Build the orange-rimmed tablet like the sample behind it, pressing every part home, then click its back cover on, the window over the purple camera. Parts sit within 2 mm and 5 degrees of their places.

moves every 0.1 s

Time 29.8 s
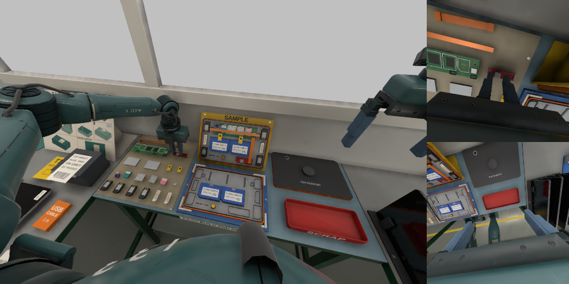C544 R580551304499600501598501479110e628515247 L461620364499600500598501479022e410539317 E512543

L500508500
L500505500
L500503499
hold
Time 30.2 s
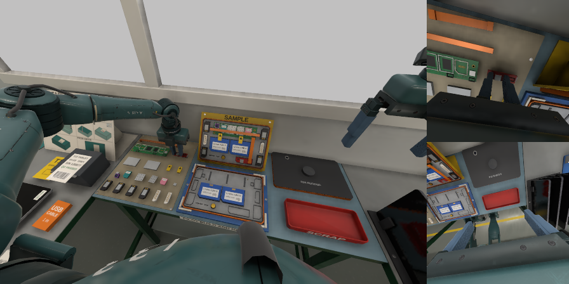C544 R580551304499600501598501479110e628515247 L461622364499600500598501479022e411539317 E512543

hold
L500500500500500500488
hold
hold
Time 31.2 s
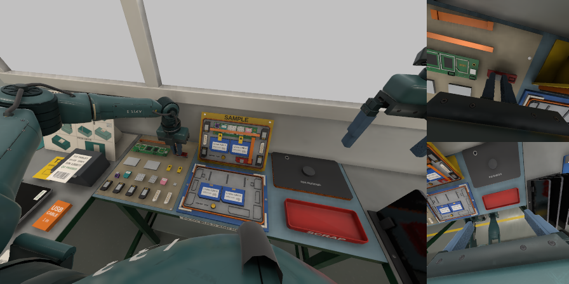C544 R580551304499600501598501479110e628515247 L461621363499600500598501479013e411538317 E512543

L516482482
L527485471
L535491461
L540496457
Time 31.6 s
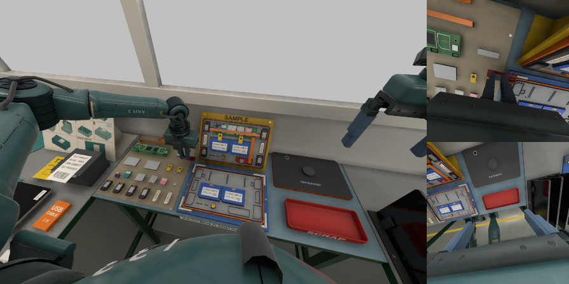C544 R580551304499600501598501479110e628515247 L474614350499600500598501479013e411535317 E512543

L540499456
L540500456
L540500456e527498510
L540500457e530499510
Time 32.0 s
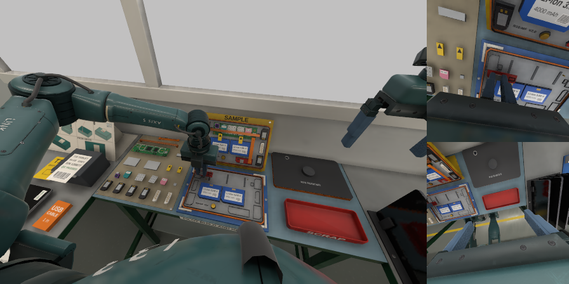C544 R580551304499600501598501479110e628515247 L489614334499600500598501479013e420534321 E512543

L540500456e534501510
L540501456e538502508
L539501457
L535502460
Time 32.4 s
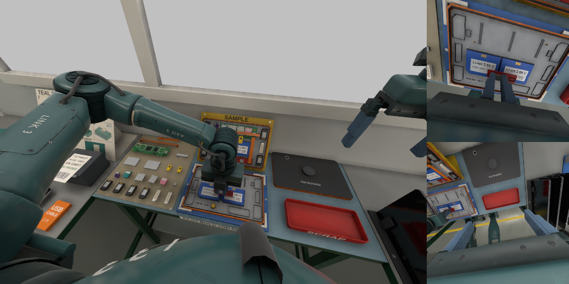C544 R580550304499600501598501479110e628515247 L507614313499600500598501479013e436535324 E512543

L532502465499500500500
L524505474
L517506482
L509507490
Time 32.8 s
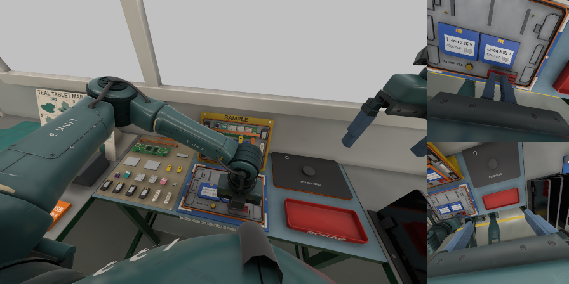C544 R580550304499600501598501479110e628515247 L517616303499600499598501479013e449537325 E512543

L504506496
L501504500
hold
hold
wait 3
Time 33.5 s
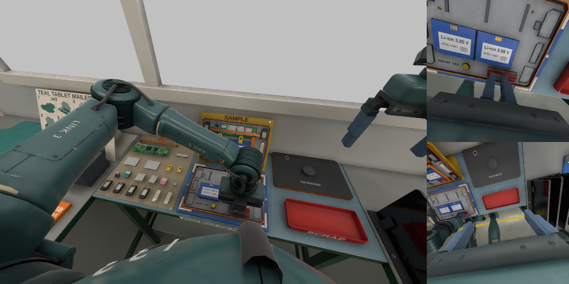C544 R580550304499600501598501479110e628515247 L517618303499600499598501479013e450539325 E512543

hold
L500503500
L500507500501499500500
L500507500
L500505500
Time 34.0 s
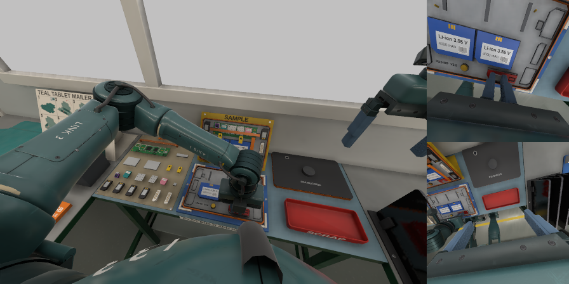C544 R580550304499600501598501479110e628515247 L517620303499600500598501480013e451540324 E512543

L500505500
L500506500
hold
hold
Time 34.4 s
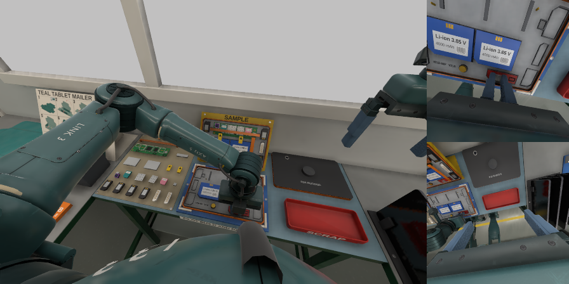C544 R580550304499600501598501479110e628515248 L517621303499600500598501480013e451541325 E512543

hold
L500501500
L500500500500500500510
L500500500500500500503
L500498500
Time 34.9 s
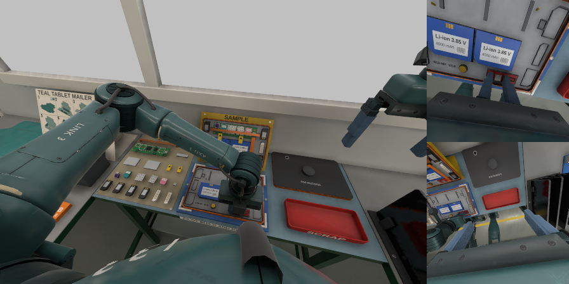C544 R580550304499600501598501479110e628515247 L517621303499600500598501480017e451541324 E512543

L499494500
L497488502
L488485509
L477484518500500500532
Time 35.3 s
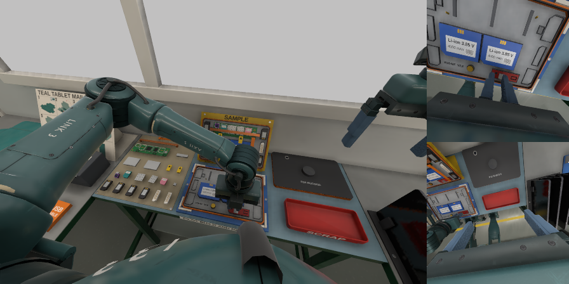C544 R580550304499600501598501479110e627515247 L514616305499600500598501480017e448538325 E512543

L464488528
L456493534
L453498537
L452500538
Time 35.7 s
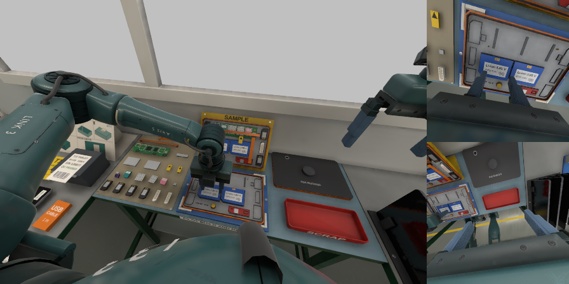C544 R580550304499600501598501479110e628515247 L498614318500600500598500480048e428534323 E512543

L452500537e455494486
L452500537e458495484
L452500537e462495483
L452501537
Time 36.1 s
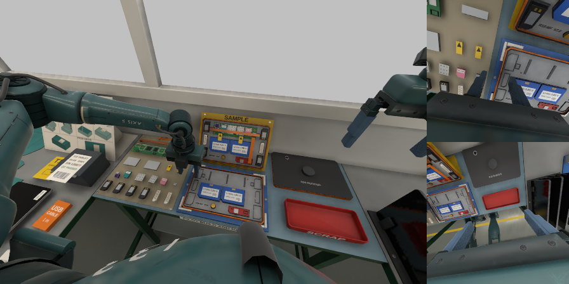C544 R580551304499600501598501479110e628515247 L475614335500600500598500480048e410533316 E512543

L452499538
L452500537
L453500537
L453500537
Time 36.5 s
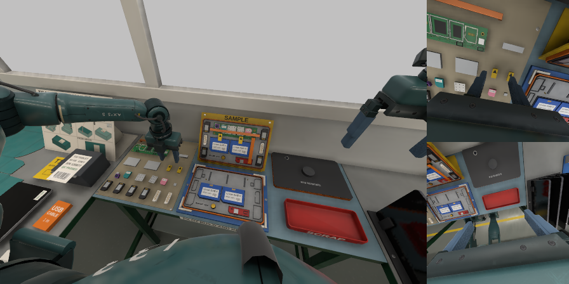C544 R580551304499600501598501479110e628515247 L455614351500600500598500480048e400534310 E512543

L453500537
L453500537
L456502535501501500500
Re500500499 L461503531e501501501
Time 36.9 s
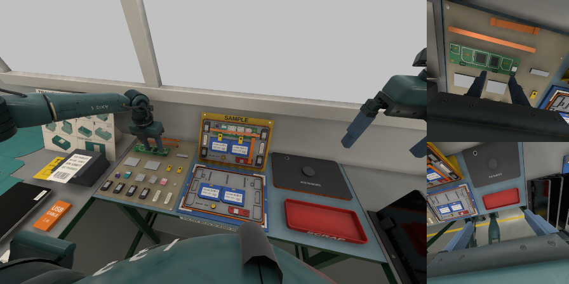C544 R580551304499600501598501479110e628515247 L438614364500600500598500480048e396535308 E512543

L469505524
L479506517
L489508509
L495508504
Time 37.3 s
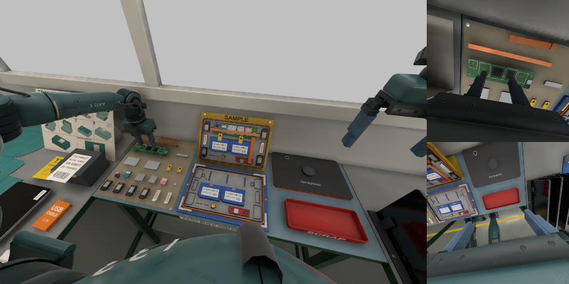C544 R580550304499600501598501479110e628514247 L428617372500600500598500479048e398536309 E512543

hold
L500502501
hold
L500500500
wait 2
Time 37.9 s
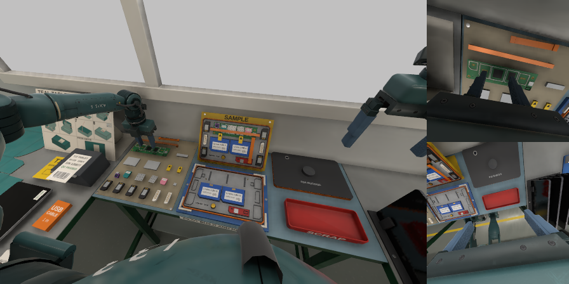C544 R580550304499600501598501479110e628514247 L428618372500600500598500479048e398537309 E512543

hold
L500504500
L500508500
L500510500
L500508500
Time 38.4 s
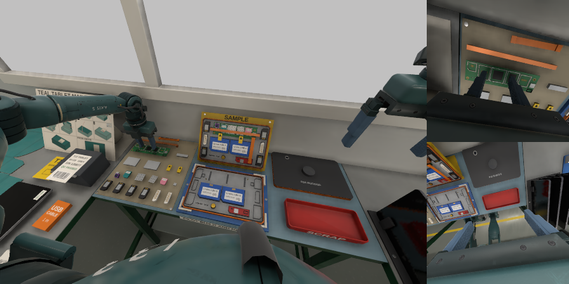C544 R580550304499600501598501479110e628514247 L428620372500600500598500479048e398538309 E512543

L500505500
L500503500
L500502500
hold
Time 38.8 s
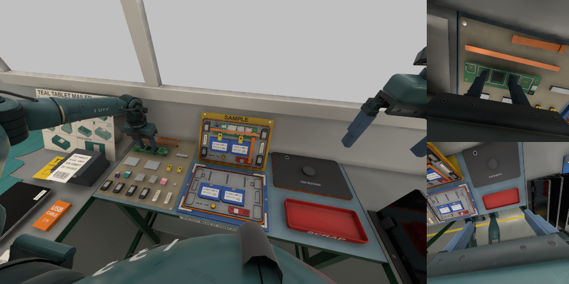C544 R580550304499600501598501479110e628514247 L428622372500600500598500479048e399538309 E512543

hold
L501500500500500500488
hold
hold
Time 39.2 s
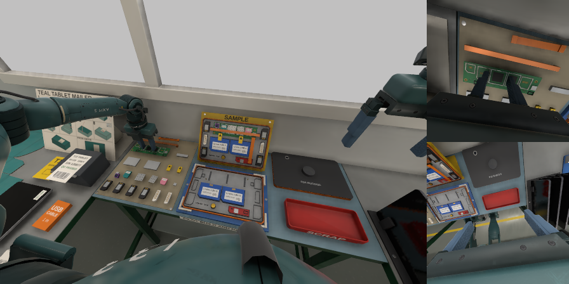C544 R580550304499600501598501479110e628514247 L428622372500600500598501479040e399539309 E512543

hold
hold
L500500500500500500496
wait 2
L500496500
L501491499
L508485493
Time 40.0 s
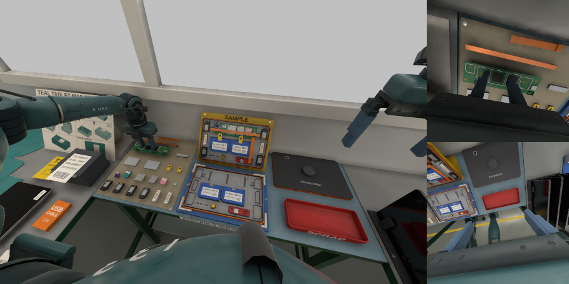C544 R580550304499600501598501479110e628514247 L428620372500600500598501479040e398538309 E512543

L517482485
L529486476
L539492469
L545497466499500500500
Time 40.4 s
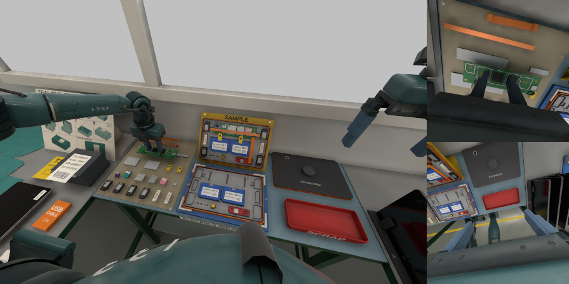C544 R580550304499600501598501479110e628514247 L439615363499600501598501479040e396535307 E512543

L546499467e508494506
L549500470
L551500474
L553501477
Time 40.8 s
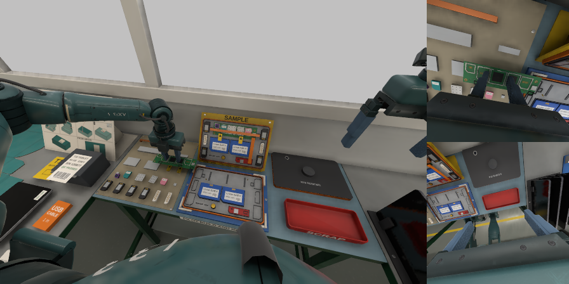C544 R580551304499600501598501479110e628514247 L463615349499600500598501479040e402533312 E512543

L553501480
L554500482e537498519
L555500483
L555500484
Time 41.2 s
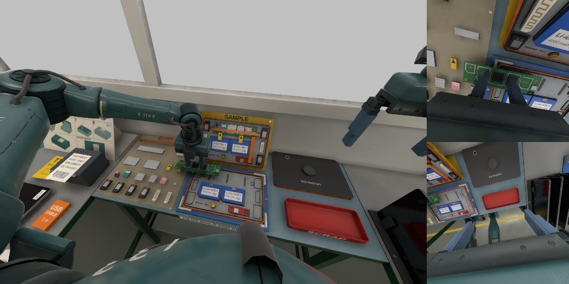C544 R580550304499600501598501479110e627514247 L485614341499600500598501479040e417532320 E512543

L554500485
L549502486
L544503487
L534504490
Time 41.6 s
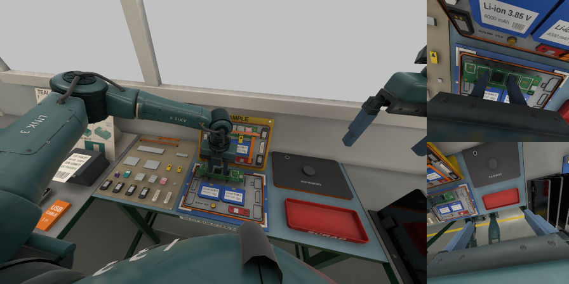C544 R580550304499600501598501479110e627514247 L505615336499600500598501479040e435535324 E512543

L523505494
L512506497
L505506499
L500504500
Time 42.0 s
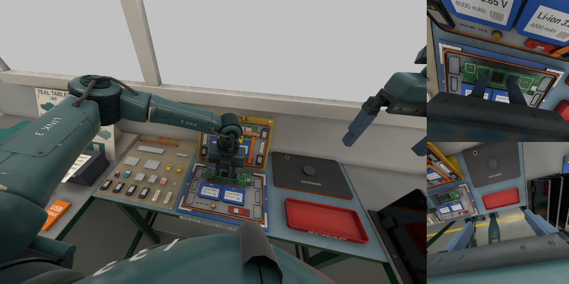C544 R580550304499600501598501479110e627514247 L510618335499600500598501479040e441537325 E512543

hold
hold
L500500500
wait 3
L500503500
L500505500501500500500
